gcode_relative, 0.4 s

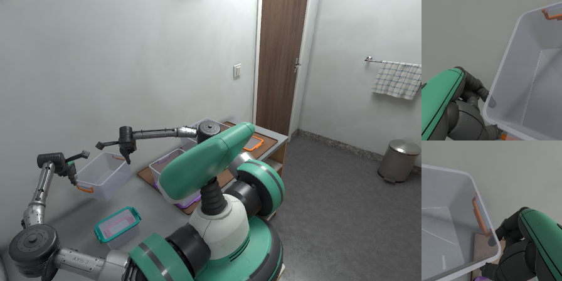R 653 -8 231, 8 0 -100, 94 -32 7, 12, tips 14 30 123, 15 68 125, 7 45 64, -10 43 56, -22 41 51. L 698 214 232, 7 -1 -100, -94 32 -7, 12, tips 12 -28 123, 15 -64 124, 6 -45 63, -10 -43 56, -22 -41 51. Base. Camera -260 307 866, 61 -58 -54, -71 -70 -6

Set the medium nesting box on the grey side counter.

T1 G91 G1 X0.4 Y5.9 Z-77.6 A0.2 B-0.1 C-1.9 S0.0
T1 M100 (thumb) 0.3 2.7 -0.7
T1 M100 (index) -0.1 -1.8 -0.8
T1 M100 (middle) 0.0 0.0 1.1
T1 M100 (ring) 0.0 0.0 1.0
T1 M100 (little) 0.2 -1.1 2.5
T2 G91 G1 X6.2 Y4.8 Z-77.4 A0.3 B-0.3 C-1.7 S0.0
T2 M100 (thumb) -0.2 4.4 2.0
T2 M100 (index) 0.1 -4.7 2.0
